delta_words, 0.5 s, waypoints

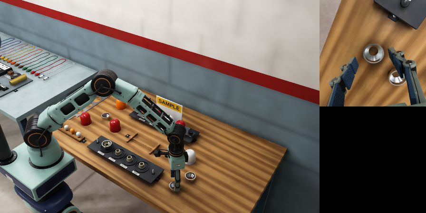R 61 1129 968, 0 100 0, -15 0 99, 72. Base. Camera 1190, 0 59 81, 100 1 0

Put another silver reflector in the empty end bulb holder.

R left 1 down 29 away 2 tipaway 0 B500500500
